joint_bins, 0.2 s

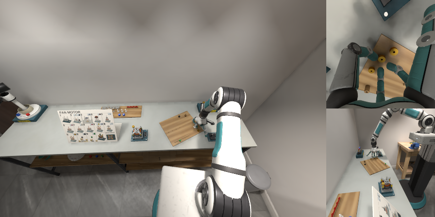R joints 6 62 88 0 31 -105, 627 -63 886, 0 0 -100, -16 99 0, 30, tips 0 -23 132, 113 -36 129, 14 18 133, -13 19 133, -111 -36 131. Torso joints 866. Base. Camera 21 196 1808, 64 8 -76, 12 -99 0

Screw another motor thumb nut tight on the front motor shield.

127 135 125 128 124 130 49 128 128 128 128 128 128 128 128 128 128 128 128 128 128 128 128 128 128 128
